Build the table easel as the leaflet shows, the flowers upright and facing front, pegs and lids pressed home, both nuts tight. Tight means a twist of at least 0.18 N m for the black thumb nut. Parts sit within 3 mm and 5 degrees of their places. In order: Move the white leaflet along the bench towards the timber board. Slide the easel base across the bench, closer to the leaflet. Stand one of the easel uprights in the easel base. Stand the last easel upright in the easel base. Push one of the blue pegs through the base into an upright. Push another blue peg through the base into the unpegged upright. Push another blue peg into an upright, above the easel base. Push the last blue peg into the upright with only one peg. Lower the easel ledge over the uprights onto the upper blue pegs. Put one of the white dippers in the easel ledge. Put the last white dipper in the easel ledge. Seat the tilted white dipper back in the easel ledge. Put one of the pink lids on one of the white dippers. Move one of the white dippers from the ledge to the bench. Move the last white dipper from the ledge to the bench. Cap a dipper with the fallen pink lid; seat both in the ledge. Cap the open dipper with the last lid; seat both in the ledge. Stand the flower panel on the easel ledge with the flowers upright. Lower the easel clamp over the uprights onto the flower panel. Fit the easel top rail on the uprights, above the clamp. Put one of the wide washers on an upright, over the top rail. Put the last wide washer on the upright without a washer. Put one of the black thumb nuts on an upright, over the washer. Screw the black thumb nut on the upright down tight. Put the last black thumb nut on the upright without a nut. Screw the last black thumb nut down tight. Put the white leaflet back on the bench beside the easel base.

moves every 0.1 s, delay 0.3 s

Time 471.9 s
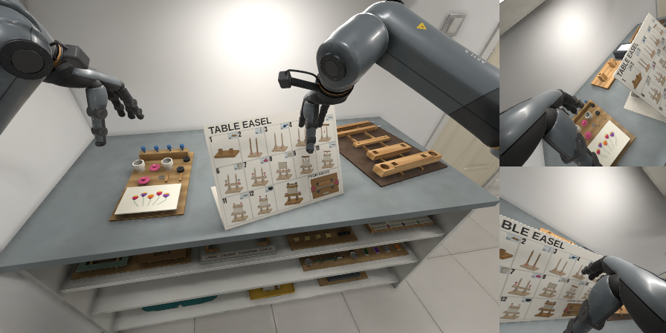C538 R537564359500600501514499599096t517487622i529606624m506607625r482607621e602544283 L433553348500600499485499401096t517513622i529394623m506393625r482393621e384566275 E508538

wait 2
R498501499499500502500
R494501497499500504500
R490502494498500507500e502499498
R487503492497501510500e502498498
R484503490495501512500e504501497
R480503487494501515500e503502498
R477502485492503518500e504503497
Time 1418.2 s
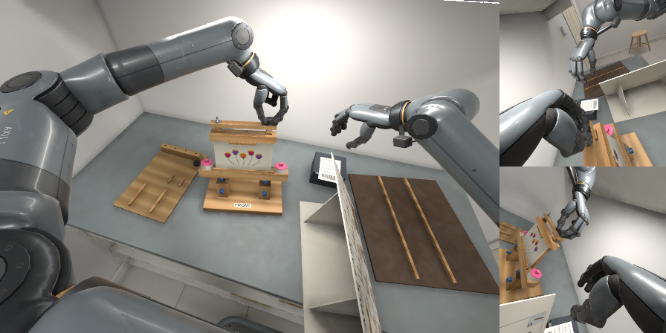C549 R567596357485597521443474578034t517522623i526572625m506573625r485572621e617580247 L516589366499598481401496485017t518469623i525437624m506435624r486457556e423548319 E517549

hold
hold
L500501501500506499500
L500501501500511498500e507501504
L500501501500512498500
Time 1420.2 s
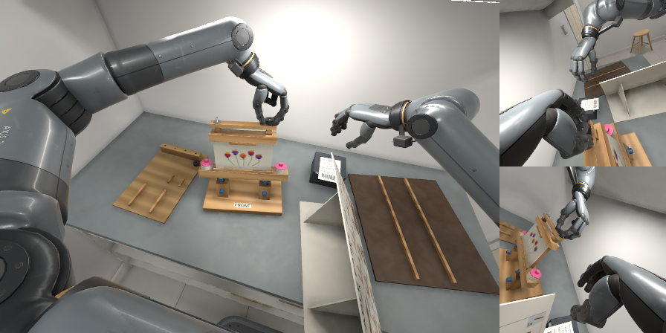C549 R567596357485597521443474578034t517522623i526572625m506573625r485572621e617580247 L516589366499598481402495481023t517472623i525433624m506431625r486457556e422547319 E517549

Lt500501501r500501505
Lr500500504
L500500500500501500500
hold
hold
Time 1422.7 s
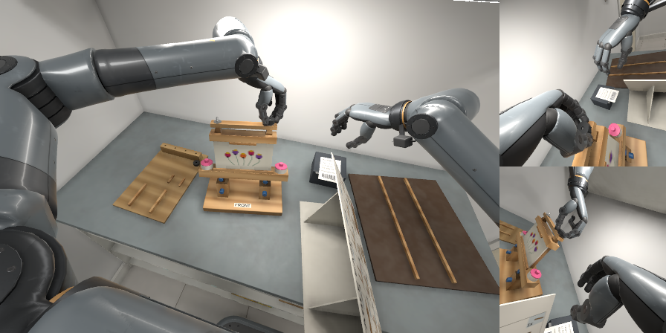C549 R567596357485597521443474578034t517522623i526572625m506573625r485572621e617580247 L516589366499598481422487439018t518469623i525435624m506435624r487460561e419541317 E517549

L499500501500519496500
L499500501500524496500
L500500501500524496500t500473489i499516495r500499499
L501500500500516497500
Lt497473489m500511496r500498499
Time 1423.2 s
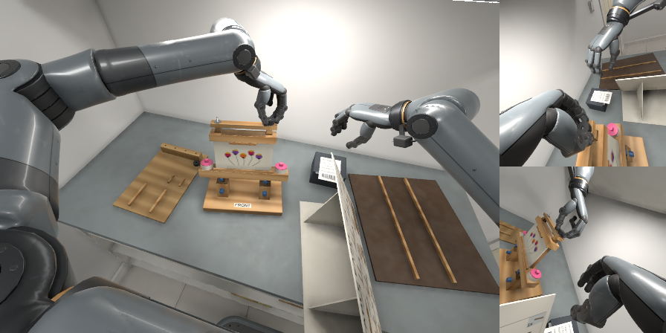C549 R567596357485597521443474578034t517522623i526572625m506573625r485572621e617580247 L516589366499598481411490455017t521468623i525434624m506435623r487459557e419542317 E517549

hold
hold
hold
Lt496473489m500510495
hold
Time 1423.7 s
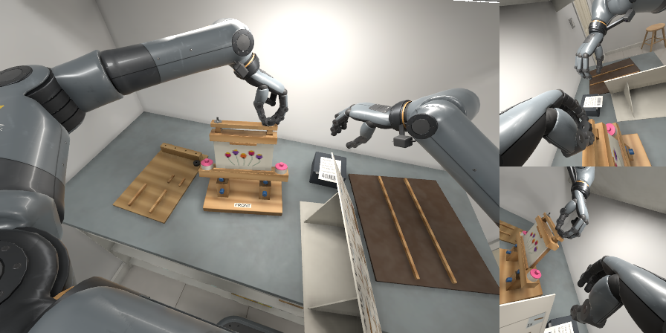C549 R567596357485597521443474578034t517522623i526572625m506573625r485572621e617580247 L516589366499598481404493472017t521469623i525433625m506437624r486457556e421545318 E517549

hold
hold
L501500499500505499500
L501500499500510498500
L501500500500512498500
L501500500500512498500
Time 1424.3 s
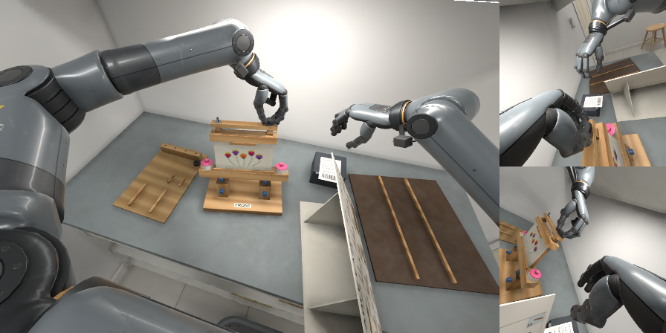C549 R567596357485597521443474578034t517522623i526572625m506573625r485572621e617580247 L516589366499598481404493472017t517468622i525433624m506437623r486457556e421545318 E517549

L500500499500508499500
L500500499
Lt501474490i499518494
hold
hold
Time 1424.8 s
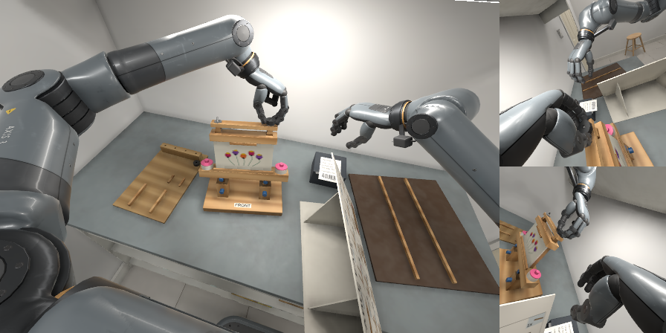C549 R567596357485597521443474578034t517522623i526572625m506573625r485572621e617580247 L516589366499598481401497488016t517468622i525433625m506438623r486457556e423547319 E517549

L501500500500505499500
L501500500500510498500
L500500499500512498500
L500500499500512498500t501474489m500508497
Le505500502
hold
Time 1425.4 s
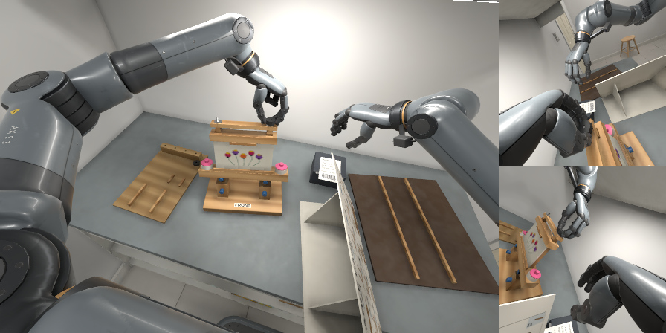C549 R567596357485597521443474578034t517522623i526572625m506573625r485572621e617580247 L516589367499598481400498495016t517468623i525433624m506438623r486457556e425548320 E517549

L500500499500501500500
hold
L500500499500499500500
L500500499500488502500
L501500499500478504500t500480493i499515496m500506498
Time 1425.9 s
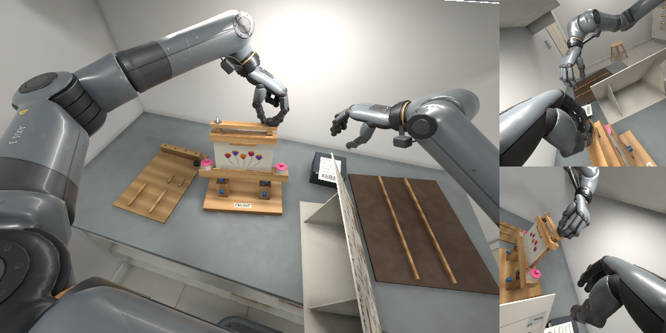C549 R567596357485597521443474578034t517522623i526572625m506573625r485572621e617580247 L516590367499598481400500505016t518468623i525432624m506438623r486457556e427549320 E517549

L500500499500483503500t501493498i500505499m500502499
L500500499500494502500t502500500i500499500m500501499
L501501500500499501500t503501500i500498500m500500499
Lt502501500i500497500m500499500
L500500500t502501500i500497500m500498500
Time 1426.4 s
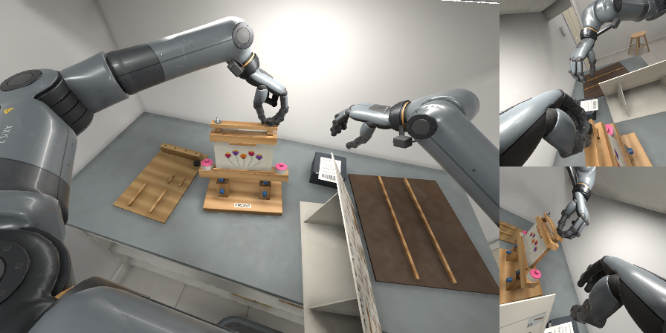C549 R567596357485597521443474578034t517522623i526572625m506573625r485572621e617580248 L516590366499598481402496482017t515469623i525433624m506437624r486457556e423547319 E517549

L499499499500499500500t501506500i501494500m500494500r500501502
Lt500508500i500497500m500494500r500501505
L500500500i500499500m500495501r500501505
Lt500503500i500501500m500497501r500501505
Lt500500501i500501500r500501505
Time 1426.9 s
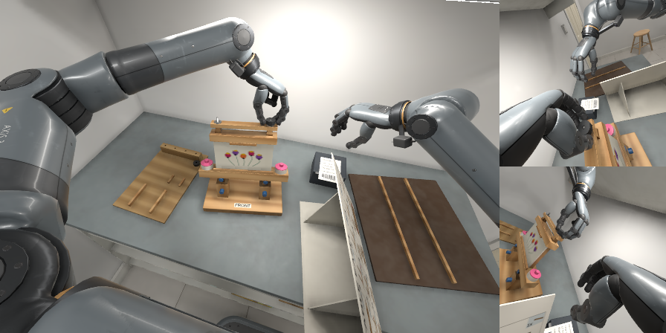C549 R567596357485597521443474578034t517522623i526572625m506573625r485572621e617580247 L516590366499598480402495481025t517473623i526428625m506434623r486457557e423546319 E517549

Lr500501504
Lr500501503
hold
L499499500r500500501
Lr500500501
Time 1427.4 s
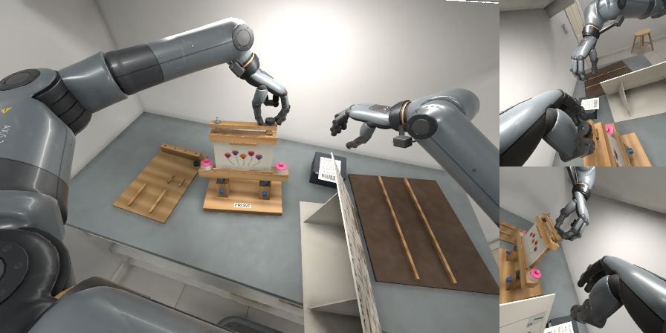C549 R567596357485597521443474578034t517522623i526572625m506573625r485572621e617580247 L516590366499598480402495480034t517479624i526428624m506428624r487459565e422546319 E517549

hold
hold
L500498500
L500495501
L500490503501500499500
L498488507502500498500e499493499
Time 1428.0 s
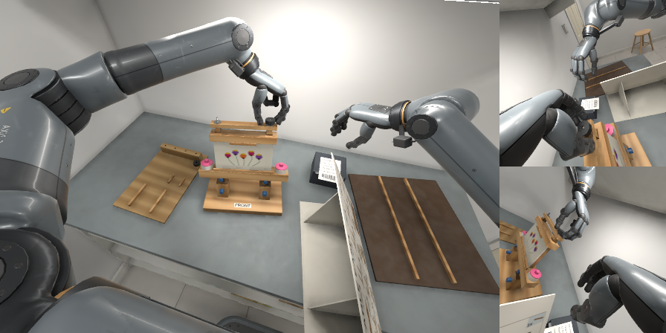C549 R567596357485597521443474578034t517522623i526572625m506573625r485572621e617580247 L516590366499598480402495481033t517478624i526428624m506428624r487460567e422546319 E517549

L493489517505498495500
L488493526508497492500
L480502533511496488500
L471511537513496485500
L462518533513497484500
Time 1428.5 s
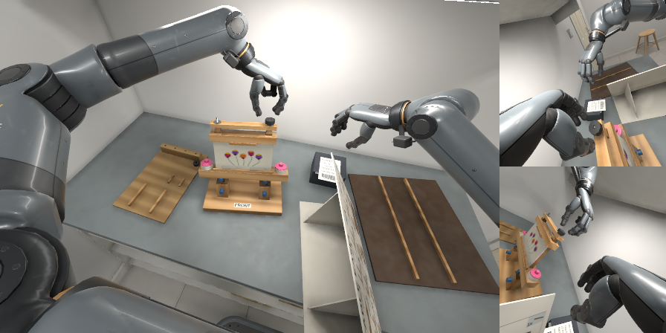C549 R567596357485597521443474578034t517522623i526572625m506573625r485572621e616580247 L514584372505599486402501479033t517478624i526428624m506428624r487460567e421544318 E517549

L456522525512498485500
L451524517510501488500e476519481
L448524512507503491500e482517484
L447524509503506496500e491513491
L448524508501508500500
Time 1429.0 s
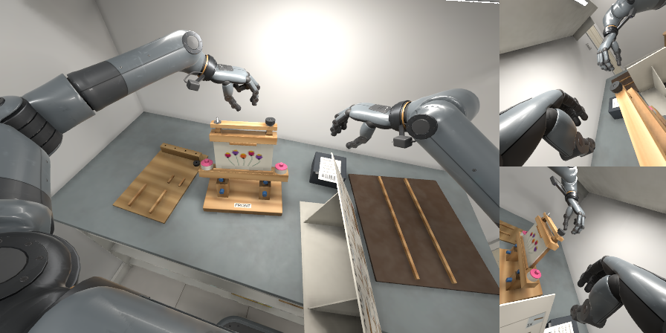C549 R567596357485597521443474578034t517522623i526572625m506573625r485572621e617580247 L497593390532594508408533477033t517478624i526428624m506428624r487460567e410553311 E517549

L450524509499509505500
L452528509498510510500
L456530509497510515500
L459533508497510518500
L465532507497509519500
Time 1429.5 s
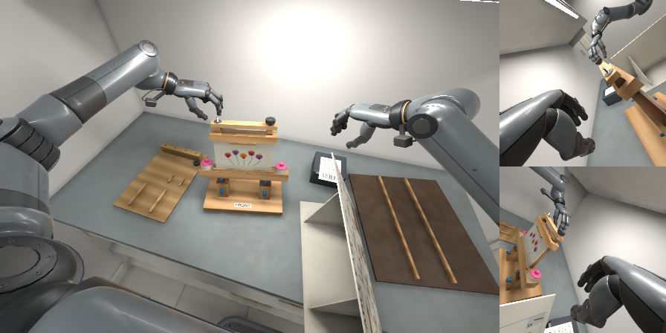C549 R567595357485597521443474578034t517522623i526572625m506573625r485572621e617579247 L468605395535593508407535491033t517478624i526428624m506428624r487460567e406560307 E517549

L471529505498507517500
L480520503499505513500
L488512502499503509500
L495505501
hold
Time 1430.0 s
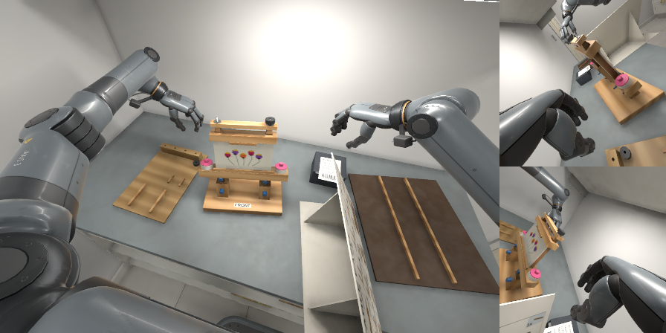C549 R567596357485597521443474578034t517522623i526572625m506573625r485572621e617579247 L447623399508600500400508505033t517478624i526428624m506428624r487460567e421562317 E517549

L500500500500500501500
hold
hold
R500499500 L500501500
Re500502501 L500504500e501501501
Re501505502 L500508500e500506501
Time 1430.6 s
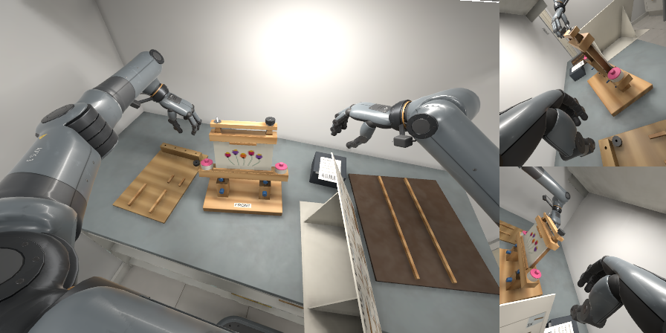C549 R567595357485597521443474578034t517522623i526572625m506573625r485572621e617579247 L445625399502600499400502507033t517478624i526428624m506428624r487460567e426561319 E517549

Re501507502 L499510500e499511500
Re501508503 L500513501e500514500
Re501509504 L500516500e500516500
Re501511504 L500517500e499518500
Re501511505 L500518500e500519500
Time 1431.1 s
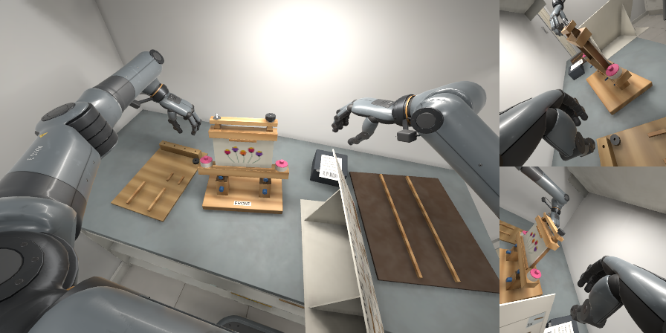C549 R567592357485597521443474578034t517522623i526572625m506573625r485572621e617578248 L445625399502600500400502507033t517478624i526428624m506428624r487460567e427560319 E517549

Re501511505 L500520500e500520500
Re501512505 L500520500e500520500
Re500512505 L500519500e499520500
Re500511505 L500519500e500520500
Re500510505 L500518500e500518500
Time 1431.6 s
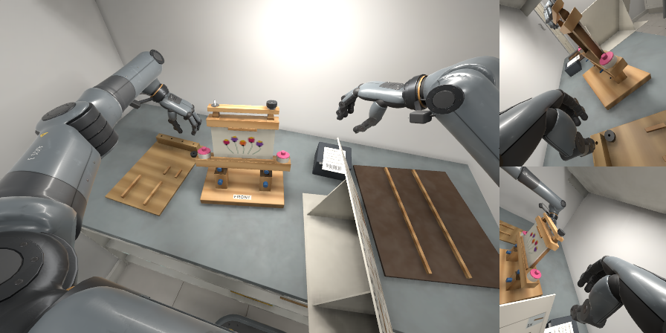C549 R567581357485597521443474578034t517522623i526572625m506573625r485572621e618573250 L445625399502600499400502507033t517478624i526428624m506428624r487460567e427560319 E517549

Re500509504 L500516500e500516500
R500500500e500507504 L500513500e499514500
Re500506503 L500511499e500511500
L500507500e501508499
L500504500e501504499
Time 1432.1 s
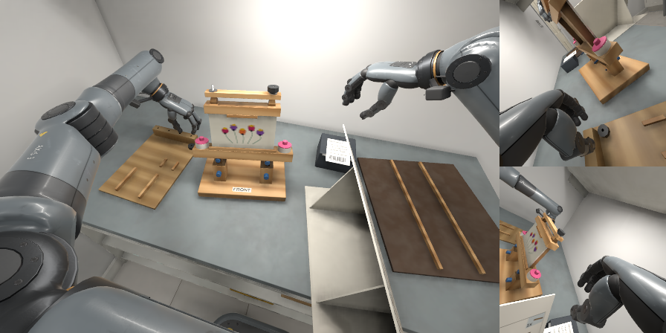C549 R567570357485597521443474578034t517522623i526572625m506573625r485572621e618568253 L445624399502600500400502507033t517478624i526428624m506428624r487460567e427560319 E517549

hold
hold
hold
L501503498
L502506496500500501500
L502510493
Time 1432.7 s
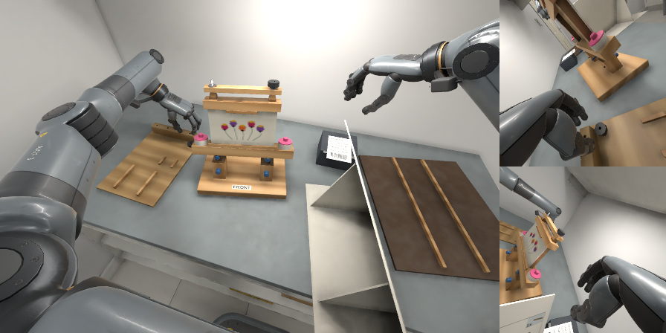C549 R567568357485597521443474578034t517522623i526572625m506573625r485572621e618568254 L445625399502600500400502507033t517478624i526428624m506428624r487460567e427561319 E517549

L503513491501500501500
L503515491
L502517493
L501515496
L501512498
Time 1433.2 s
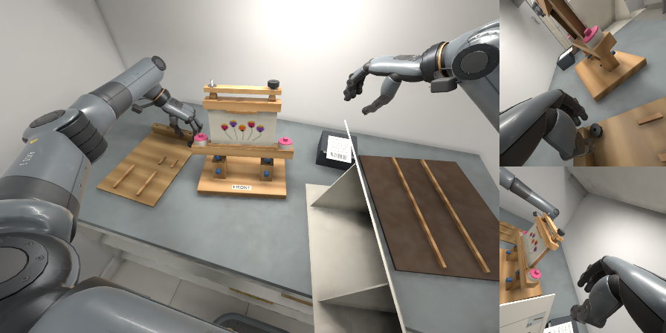C549 R567568357485597521443474578034t517522623i526572625m506573625r485572621e618568254 L446629397500600500400500507033t517478624i526428624m506428624r487460567e421563316 E517549

L500509499
L500505500
L500502500
hold
hold
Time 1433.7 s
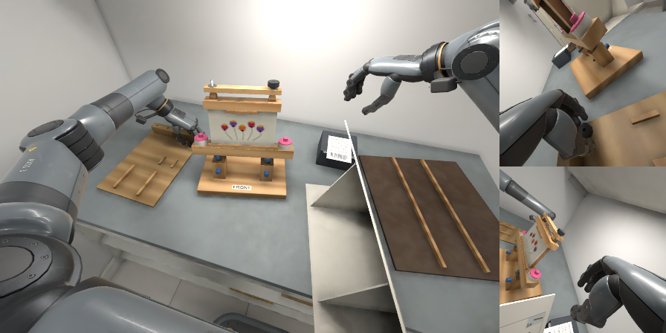C549 R567568357485597521443474578034t517522623i526572625m506573625r485572621e618568254 L447636394500600500400500507033t517478624i526428624m506428624r487460567e419567315 E517549

hold
Lt500494500i500504500m500504500
hold
Lt500494500i500504500m500504500
Lt500495499i500504500m500504500
Lt500495499i500504500m500504500
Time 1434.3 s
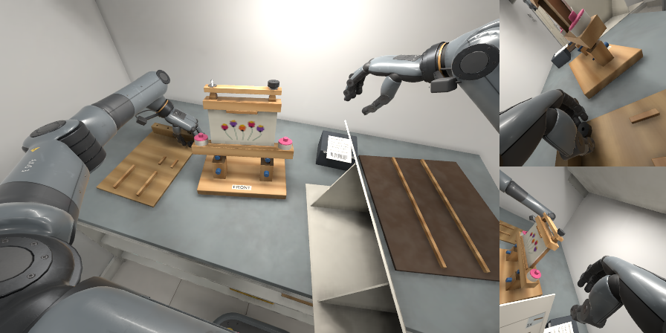C549 R567568357485597521443474578034t517522623i526572625m506573625r485572621e618568254 L447637394500600500400500507029t517475624i526430625m506430624r487460567e420567315 E517549

Lt499500500i500504500m500499500
Li500501500m500501500
Lt501492498i500503499m500504499r500500499
Lt502485496i500505499m500507498r500500497
Lt502488497i500504499m500505498
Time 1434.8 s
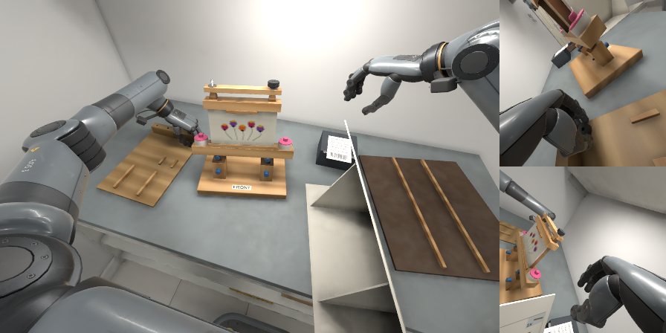C549 R567568357485597521443474578034t517522623i526572625m506573625r485572621e618568254 L447637395500600500400500507022t517472624i525434625m506433625r487460567e420567315 E517549

Lt501488496i500505498m500506497r500500497
Li500506498r500500497
Lt501487496i499507498m500508497r500500497
Lt501487497m500507498r500500497
hold
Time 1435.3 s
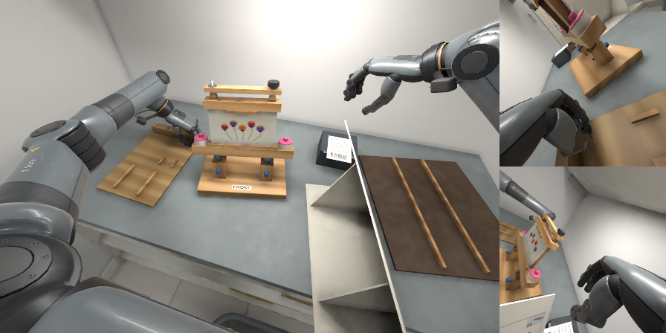C549 R567568357485597521443474578034t517522623i526572625m506573625r485572621e618568254 L447637394500600500400500507019t517470623i525435624m506434624r487460563e420567315 E517549

L500499500r500499497
L500498500
L500495500
L500493500r500499498
L500491500
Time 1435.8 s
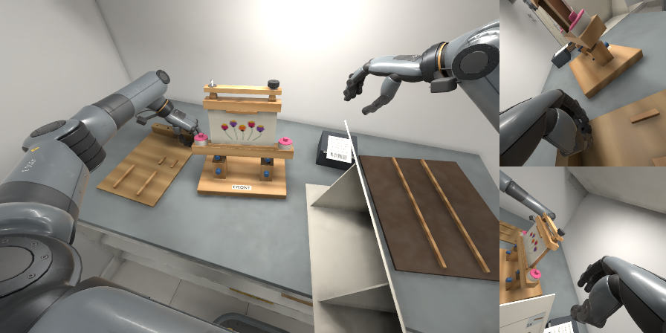C549 R567568357485597521443474578034t517522623i526572625m506573625r485572621e618568254 L447637395500600500400500507019t517470623i525435624m506434624r487459559e420567315 E517549

L500489500
L500489499
L500492499
L500496500
hold
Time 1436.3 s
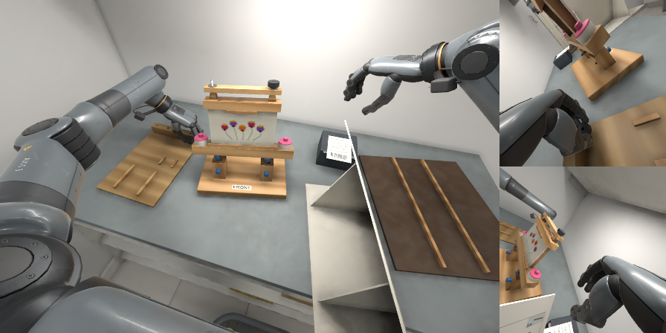C549 R567568357485597521443474578034t517522623i526572625m506573625r485572621e618568254 L447632395500600500400500507019t517470623i525435624m506434624r487458556e418565314 E517549

hold
hold
L500498500
R500501499 L500496500e500494500
Re500497498 L500493500e500491500
Re500495497 L500490500e500489500
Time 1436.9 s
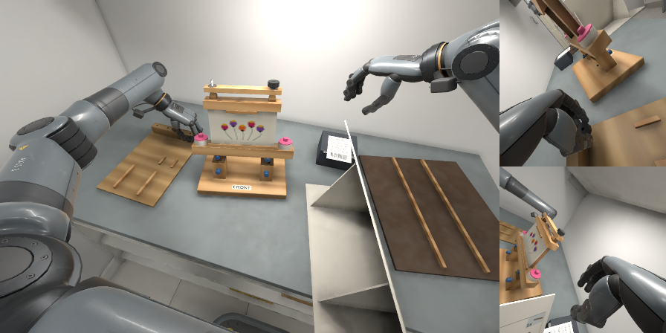C549 R567568357485597521443474578034t517522623i526572625m506573625r485572621e618568254 L447630394500600500400500507019t517470623i525435624m506434624r487458556e417564314 E517549

Re500494497 L500488499e500487500
Re500492496 L500485500e500485500
Re500491495 L500483500e500483500
Re500490495 L500481500e500482500
Re499490495 L500480500e499481500
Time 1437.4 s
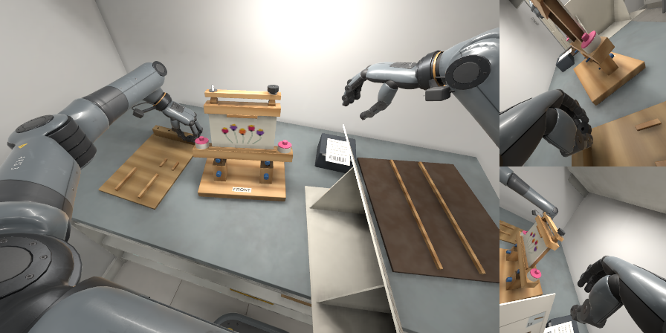C549 R567572357485597521443474578034t517522623i526572625m506573625r485572621e618570253 L447630394500600500400500507019t517470623i525435624m506434624r487458556e417564314 E517549

Re499490495 L500480499e499481499
Re499488495 L500479500e500480500
Re499488495 L500480500e500480500
Re499489495 L500481500e500481500
R500500500e499489496 L500483500e500482500
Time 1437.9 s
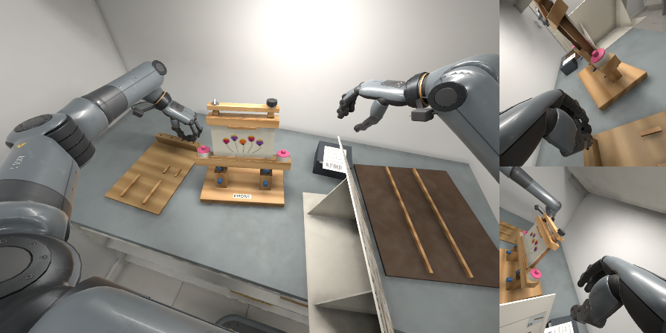C549 R567582357485597521443474578034t517522623i526572625m506573625r485572621e617574250 L447629395500600500400500507019t517470623i525435624m506434624r487458556e417563314 E517549

Re499489496 L500485500e501484500
R500500500e498491497 L500488500e501486500
R500499500e499494498 L500491499e500490500
Re499496499 L500494499e499494501
L500497500
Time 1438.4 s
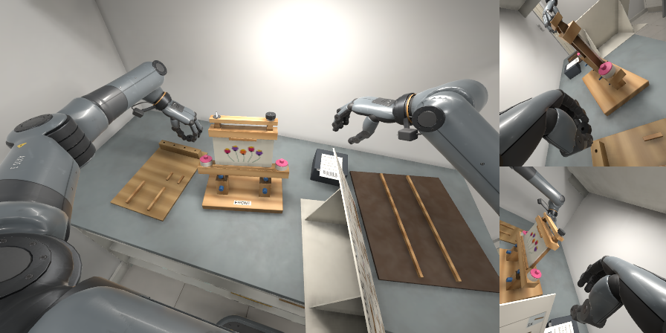C549 R567593357485597521443474578034t517522623i526572625m506573625r485572621e617578248 L447630395500600500400500507019t517470623i525435624m506434624r487458556e417563314 E517549

hold
hold
hold
L499495499500498500500
L498491497501495500500
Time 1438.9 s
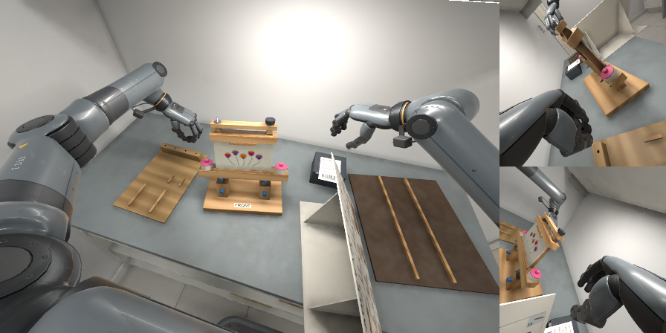C549 R567596357485597521443474578034t517522623i526572625m506573625r485572621e617580247 L447630395500600500400500507019t517470623i525435624m506434624r487458556e417564314 E517549

L495484492502489500500
L493478486503485499500
L493471479503481498500t501486496m500508498r500499500
L495466472503478497500t502484495i499507498m500509497
L498463466502477497500t502482494i499508498
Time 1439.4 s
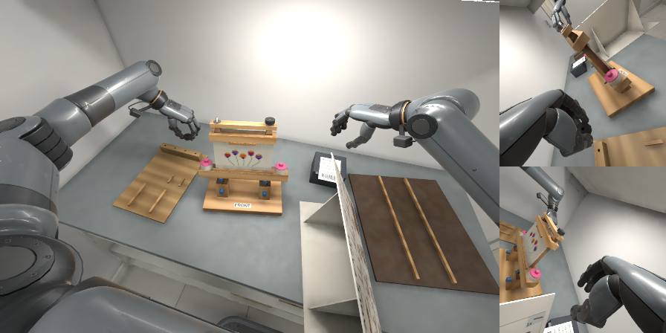C549 R567596357485597521443474578034t517522623i526572625m506573625r485572621e616579247 L445625392500600502400500495019t517470623i525435624m506434624r487458556e409561310 E517549

L501463461500477498500t502481494i499509498m500510497
L504462461499477498500m500510496
L506460464498477497500
L507460471497477498500
L508460480496478498500
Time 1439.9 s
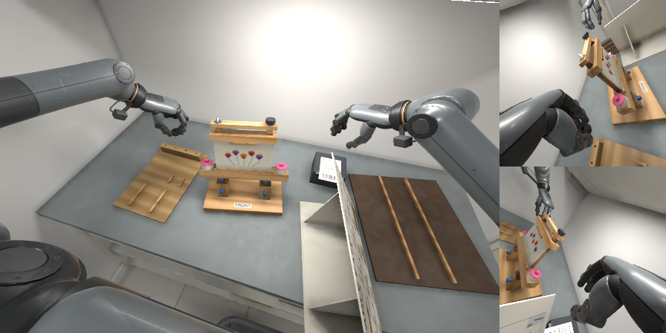C549 R567596357485597521443474578034t517522623i526572625m506573625r485572621e617580247 L443607375501600506411503454018t517469623i525435625m506434625r486457556e388541287 E517549

L511462490496478499500
L514465499495478500500
L519471506494478500500
L524477510493478501500
L529486513493478502500e500543543
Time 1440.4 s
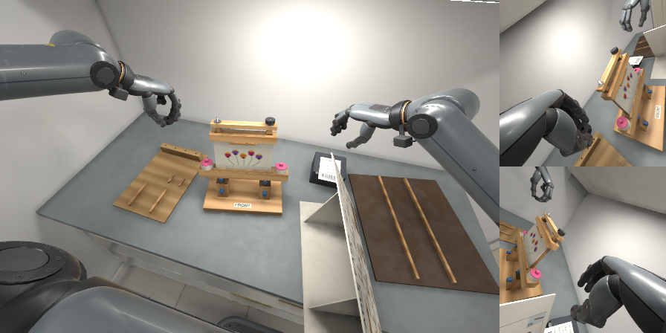C549 R567596357485597521443474578034t517522623i526572625m506573625r485572621e617580248 L448586364501600501439501421018t517469623i525435625m506434625r486457556e388519269 E517549

L535494513494477502500
L542503511494477503500
L544510508494478504500
L540514504495482504500
L532515501496487503500
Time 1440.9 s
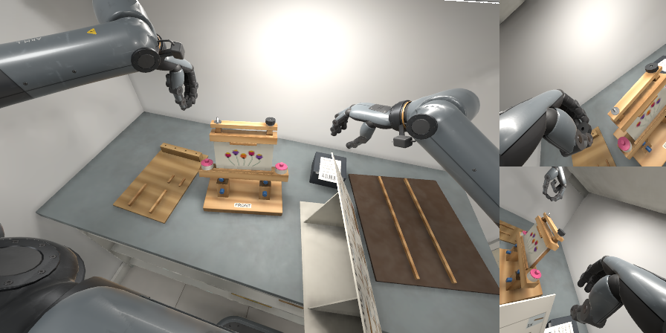C549 R567596357485597521443474578034t517522623i526572625m506573625r485572621e617580247 L463577369499599489477489403018t517469623i525435625m506434625r486457556e389536286 E517549

L519511499498493501500
L507507499499497500500
L501503499t501484495i500507498m500508497
L500501499500500500500t501487496i500506498m500507497
hold
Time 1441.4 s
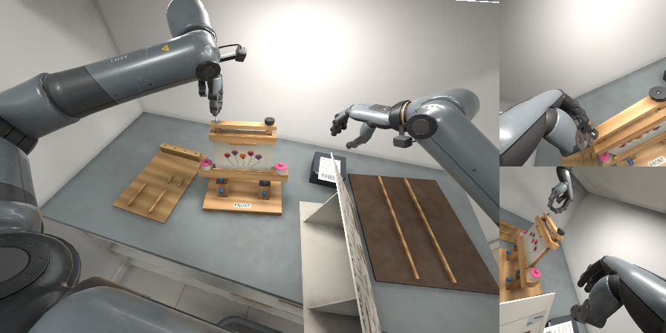C549 R567596357485597521443474578034t517522623i526572625m506573625r485572621e616580247 L479583370498598481503481402018t517469623i525435625m506434625r486457556e404550307 E517549

hold
L500501500m500507498
L500502499
L500504499
L500504499
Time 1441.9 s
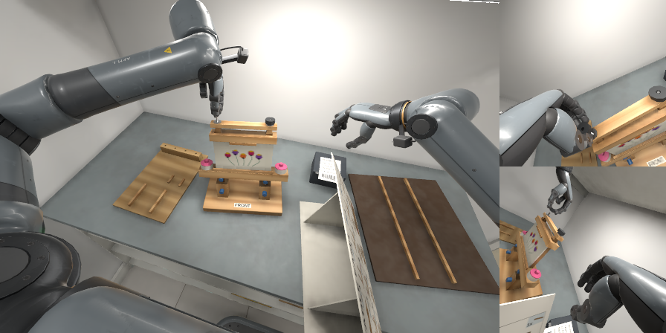C549 R567596357485597521443474578034t517522623i526572625m506573625r485572621e617580247 L480584370498598481503481402019t517470623i525435624m506434624r486457556e405550307 E517549

L500504499
L500504499
L499505499
L499505499
L500505499
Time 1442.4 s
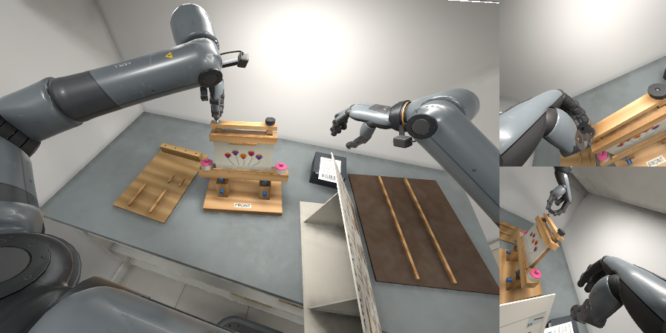C549 R567596357485597521443474578034t517522623i526572625m506573625r485572621e617580247 L480586370498598481503481402019t517470623i525435624m506434625r486457556e404551307 E517549

L500505498
L500504499
L500503499m500508497
Lt502484495i500507498m500509497
Lt502482495i499508498m500510497
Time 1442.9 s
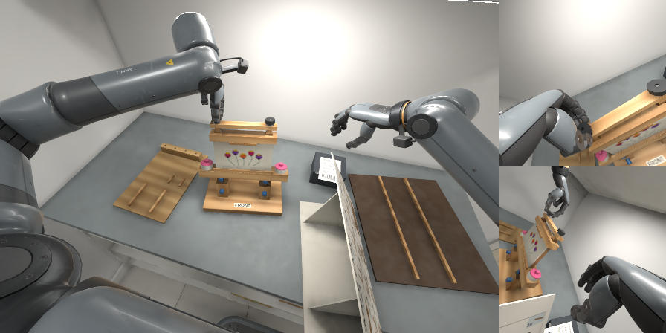C549 R567596357485597521443474578034t517522623i526572625m506573625r485572621e617580247 L480588369498598481503482402019t517470623i525435624m506434625r486457556e404552307 E517549

Lt502481494
hold
L500503499499503499500t502478492i499510497m500512495
L499503499499522495500t503471488i499514495m500515493
L499503499499543492500t504470487i499515495m500516493e481493482
L498502499499552491500
L498502499499554490500
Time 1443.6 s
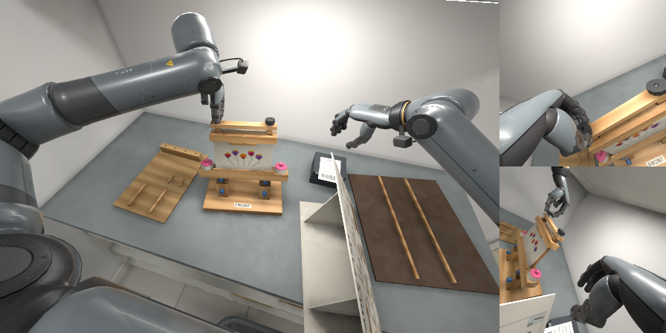C549 R567596357485597521443474578034t517522623i526572625m506573625r485572621e617580247 L480588369498598482501482402018t517469623i525435624m506434624r486457556e403552306 E517549

L498503500499554490500
L499503501499554490500t502470487
L499503501498554490500
L500503500498551490500t501477492i499511497m500512496
L500503499499531494500t500492498i500504499m500504499
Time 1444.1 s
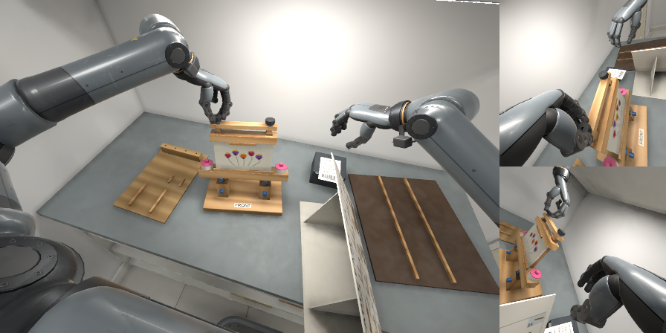C549 R567596357485597521443474578034t517522623i526572625m506573625r485572621e617580248 L479588369498598482420487441017t518469623i525436624m506435624r486457556e398552302 E517549

L500503499499511498500t500501500i500499500m500499500
Lt500501500i500499500
L500503499500497501500t500501500i500498500m500498500
L500502500500478504500t500501500i500498500m500498500
L500500500501457508500t500507500i501494500m500494500r500501502
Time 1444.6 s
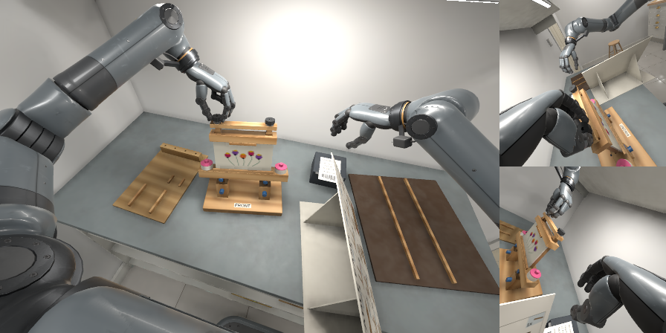C549 R567596357485597521443474578034t517522623i526572625m506573625r485572621e616580247 L479588369499598481400499504019t518470623i525435624m506434624r486457556e408558310 E517549

L500499499501449510500t500508500i501494500m500494500r500501505
L501498498501447509500t499506500i501495500m500497500r500501505
L502499499501447509500t499502500i500499500r500501505
L502500500501447509500t499496500i500502500m500502500r500502506
L502500501501446510500t500490500i499508500m500508500
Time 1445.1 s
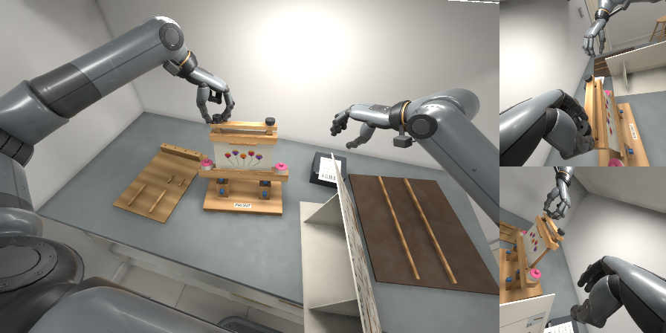C549 R567596357485597521443474578034t517522623i526572625m506573625r485572621e617580247 L479589369497598481412489453032t518477624i526429624m506428624r487458559e400554303 E517549

L502500501501450509500t500490500i499511500m500511500e517501517
L501499501501469506500t500493498i500503499m500503499
Lt502483495i500506498m500506497r500500498
L499500499500498500500t504472489i499510496m500511494r500500497
L499499499500503499500t504472489i499513496m500514494
